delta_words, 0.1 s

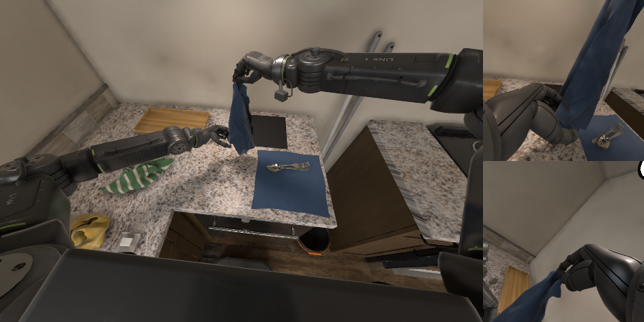R -6 245 456, -54 76 35, -64 -65 42, 0, tips 15 45 100, 19 50 106, 2 43 104, -10 41 103, -24 42 92. L -44 457 424, 83 55 -8, -10 0 -100, 44, tips 13 -11 104, 17 -67 105, 3 -68 105, -11 -68 102, -24 -70 92. Base. Head 6 54. Camera 1541, 0 81 58, 100 0 0

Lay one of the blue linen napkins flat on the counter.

R right 0t502520486i497477489m501493496l500500500 L right 7 open 1t500500500i500500500m500500500r500500500l500500500 B500500500
